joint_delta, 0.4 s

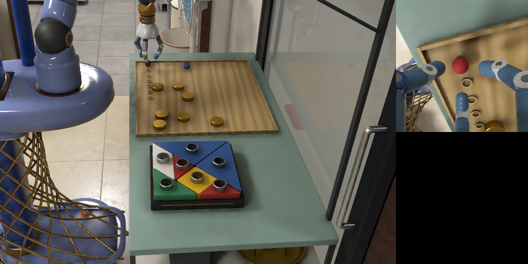R joints -70 42 -26 104 26 40 74, 356 355 894, 0 -1 -100, 72 -70 1, 47, tips 0 -32 147, 27 16 147, -27 16 147. Torso joints 585. Base. Camera 311 -1436 1796, 12 81 -58, 99 -11 5

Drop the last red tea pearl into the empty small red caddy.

R507523515493512478495501t500501500i500500500m500500500
